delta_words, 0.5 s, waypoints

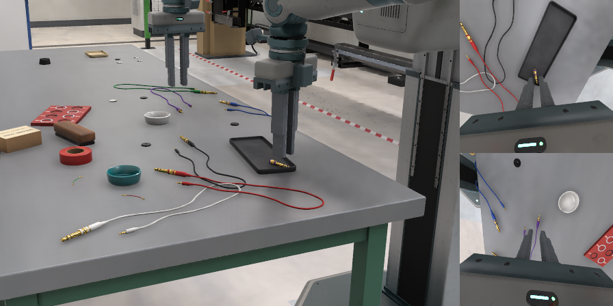R -125 313 1500, 0 100 0, -92 0 -39, 20. L 101 347 1070, 0 100 0, 64 0 77, 15. Base. Camera 387, 0 32 95, 100 -1 0

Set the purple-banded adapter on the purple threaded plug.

R right 0 tipaway 0 L left 16 down 10 away 10 cw 1 close 15 B500500500
